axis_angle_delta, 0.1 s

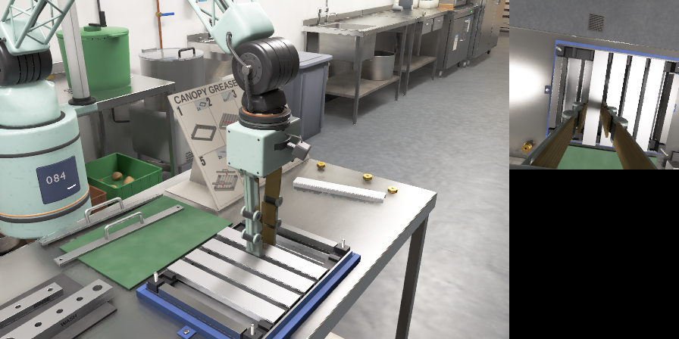R 897 -18 930, -2 0 -100, 1 -100 0, 33. Base. Camera 1357 -640 1422, -56 73 -41, 79 61 0

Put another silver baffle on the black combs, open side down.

position: -0.1 0.0 -0.3; rotation: 0.19 -0.98 0.00 1.1; gripper: 2.3
base: 0.0 0.0 0.0
